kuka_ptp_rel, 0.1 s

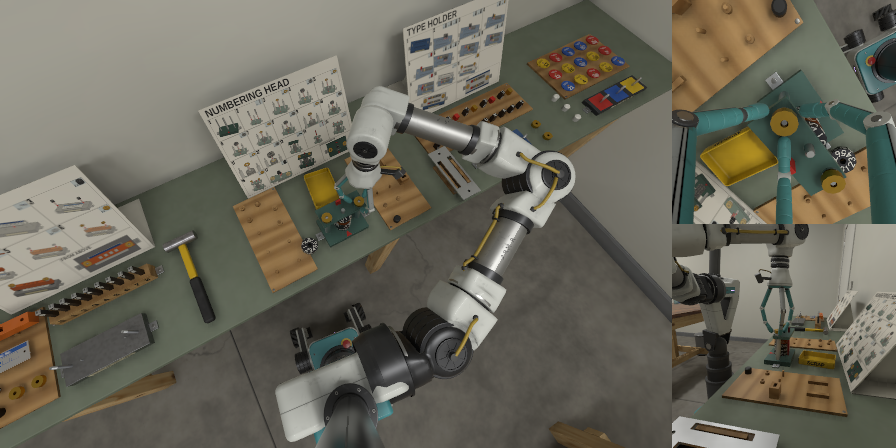R joints 123 58 -97 111 -72 99 112, 451 -212 126, 0 0 -100, -53 85 0, 38, tips 0 -25 199, 22 13 199, -22 13 200. Torso joints 250. Camera 143 -28 868, 34 -12 -93, -35 -94 0

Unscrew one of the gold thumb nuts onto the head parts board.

PTP_REL {A1 0.96, A2 0.11, A3 -1.22, A4 0.17, A5 0.31, A6 -0.54, A7 11.88}
GRIP(37.5)
